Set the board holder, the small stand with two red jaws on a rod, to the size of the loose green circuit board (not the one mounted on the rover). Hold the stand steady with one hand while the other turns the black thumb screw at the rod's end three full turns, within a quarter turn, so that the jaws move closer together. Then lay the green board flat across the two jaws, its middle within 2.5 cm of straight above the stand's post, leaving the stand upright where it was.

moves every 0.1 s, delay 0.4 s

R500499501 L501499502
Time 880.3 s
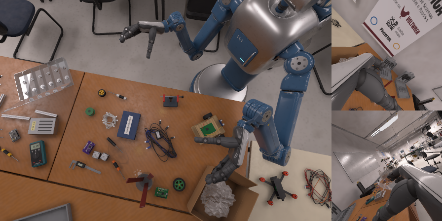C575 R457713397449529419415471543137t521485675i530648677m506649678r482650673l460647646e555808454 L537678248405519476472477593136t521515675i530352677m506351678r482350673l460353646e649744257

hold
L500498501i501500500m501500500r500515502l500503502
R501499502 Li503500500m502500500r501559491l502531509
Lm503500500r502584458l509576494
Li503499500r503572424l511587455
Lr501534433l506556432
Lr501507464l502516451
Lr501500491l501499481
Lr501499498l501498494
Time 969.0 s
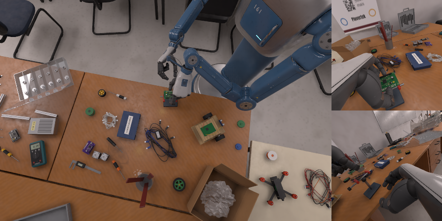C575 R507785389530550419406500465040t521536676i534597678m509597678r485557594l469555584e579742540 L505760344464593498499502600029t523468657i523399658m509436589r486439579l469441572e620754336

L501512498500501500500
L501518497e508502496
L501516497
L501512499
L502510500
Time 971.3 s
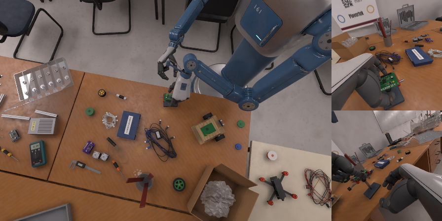C575 R507785389530550419406500465040t521536676i534597678m509597678r485557594l469555584e578742540 L505771343464593499500501600042t520477672i521390673m509438603r486444589l469444581e625755336

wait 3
L501499499
hold
hold
L502499499
hold
Le498499496
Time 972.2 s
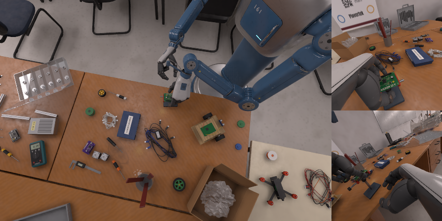C575 R507785389530550419406500465040t521536676i534597678m509597678r485557594l469555584e578742540 L505771343464593499500501600041t521477671i521390673m509438605r486443594l470444584e625755336

L501499500e495494485
Le492489474
Le490486470
L501499499500501500500e489485470
Le488483471
Le488482472
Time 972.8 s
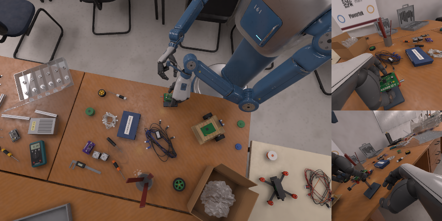C575 R507785389530550419406500465040t521536676i534597678m509597678r485557594l469555584e578742540 L505771343464593499500501600041t521477671i521390673m509438606r486443594l470444584e623753330

Le487481474
L502499500e487480475
Le486479476
Le486479477
Le486478479
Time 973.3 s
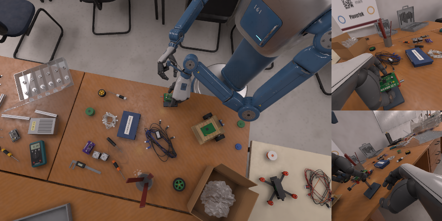C575 R507785389530550419406500465040t521536676i534597678m509597678r485557594l469555584e579742540 L505771342463593498500502600041t521477671i521390673m509438606r486443594l470444584e618744315

Le485477480
Le485476481
Le485476482
L501498499e485475483
Le485474484
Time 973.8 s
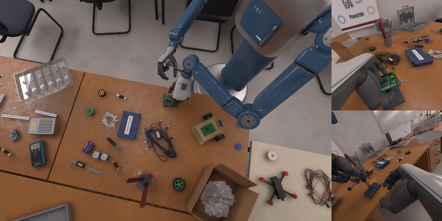C575 R507785389530550419406500465040t521536676i534597678m509597678r485557594l469555584e579742540 L505771343463593498500502600041t521477671i521390673m509438606r486443594l470444584e611733302

L501498500500500499500e484473486
Le484473487
L502499499e485473487
L502497499t500501502i500498502e486473488
L501487499t496504505i500495505e489478491
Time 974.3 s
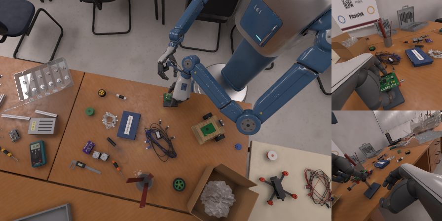C575 R507785389530550419406500465040t521536676i534597678m509597678r485557594l469555584e579741540 L505771343463593498500502600041t521477671i521390673m509438606r486443594l470444584e604720293

L501475500t500507505i500493505e492484494
L502465504t499506503e491487498
L502459509t502503501e483477498
L501461516t502501500e470456498
L500467522e463444501
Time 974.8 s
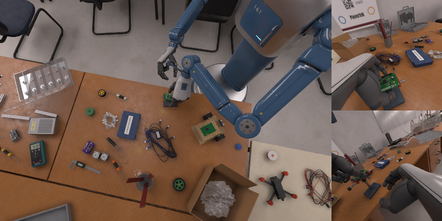C575 R507785389530550419406500465040t521536676i534597678m509597678r485557594l469555584e578741540 L505767342463593498500502600046t519480675i521386676m509438606r486443594l470444584e597708288

L500471523e465447506
L501476520e472457508
L502484513e483473506
hold
hold
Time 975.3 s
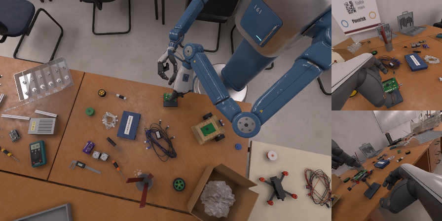C575 R507785389530550419406500465040t521536676i534597678m509597678r485557594l469555584e578741540 L505748350462593498500501600052t521484676i521383678m509438606r486443594l470444584e583686288

L501499499
hold
hold
hold
hold
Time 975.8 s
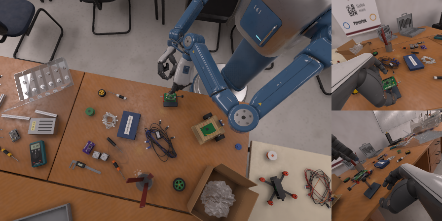C575 R507785389530550419406500465040t521536676i534597678m509597678r485557594l469555584e579742540 L505743355464593499500501600052t522484676i521383678m509438606r486443594l470444584e579679290

hold
hold
hold
hold
hold
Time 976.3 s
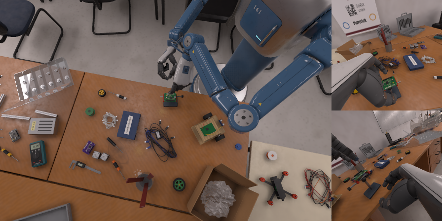C575 R507785389530550419406500465040t521536676i534597678m509597678r485557594l469555584e579742540 L505743355464593499500501600052t522484676i521383678m509438606r486443594l470444584e579679290

hold
hold
hold
hold
hold
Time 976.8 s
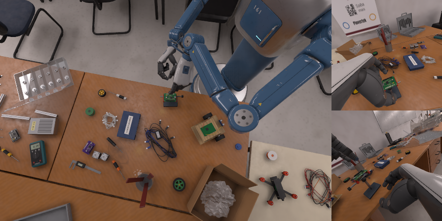C575 R507785389530550419406500465040t521536676i534597678m509597678r485557594l469555584e579742540 L505743355464593499500501600052t522484676i521383678m509438606r486443594l470444584e579679290

done
